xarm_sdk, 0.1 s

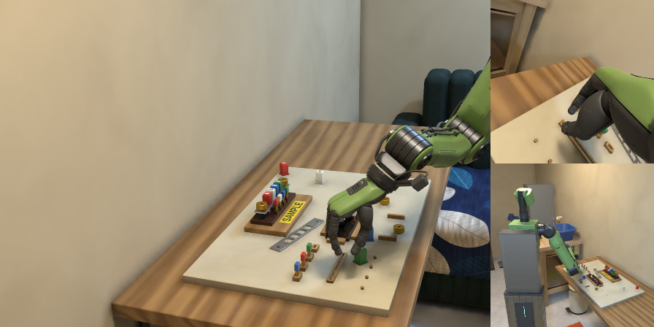R 431 -333 917, 7 -3 -100, 82 -57 8, 7, tips 15 31 125, 15 62 126, 7 43 74, -10 40 66. Base. Camera 1239 405 1491, -58 -74 -34, -78 63 -5
arm.set_servo_cartesian([431.1, -332.6, 916.5, 175.5, -1.0, 55.5])
arm.set_gripper_position(58)
arm.move_thumb(15.1, 31.0, 124.7)
arm.move_index(15.3, 61.9, 125.6)
arm.move_middle(6.6, 43.2, 74.4)
arm.move_ring(-9.8, 40.3, 65.8)
base.move(0.0, 0.0, 0.0)

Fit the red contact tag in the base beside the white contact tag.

arm.set_servo_cartesian([433.5, -345.1, 915.4, 176.0, -0.8, 52.5])
arm.set_gripper_position(62)
arm.move_thumb(15.3, 31.0, 124.7)
arm.move_index(15.3, 62.9, 125.6)
arm.move_middle(6.5, 43.1, 74.4)
arm.move_ring(-9.8, 39.9, 65.4)
